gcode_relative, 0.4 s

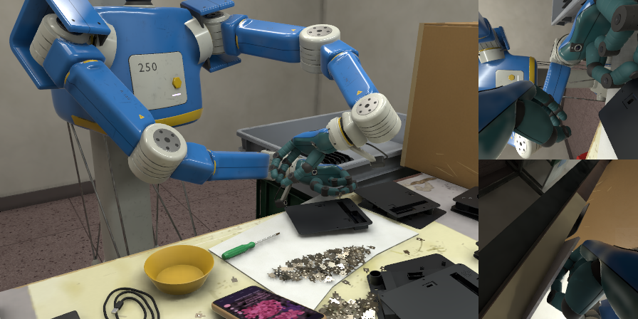R 593 125 795, 81 -59 2, 58 80 14, 0, tips 17 37 106, 19 53 108, 7 44 66. L 509 29 830, -29 -61 -74, 94 -31 -12, 10, tips 15 -34 124, 21 -60 125, 4 -59 125. Base. Camera 1022 -606 1155, -67 66 -33, 70 71 0

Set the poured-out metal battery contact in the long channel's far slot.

T2 G91 G1 X4.1 Y2.1 Z-29.1 A0.0 B0.0 C0.0 S10.0
